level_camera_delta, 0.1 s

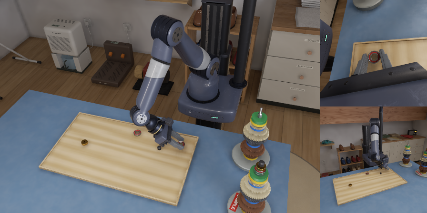R 27 975 822, 70 71 -6, -9 0 -100, 33. Base. Camera 1017, -4 68 73, 100 6 0

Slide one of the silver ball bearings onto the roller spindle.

R519451496500500500467 B500500500
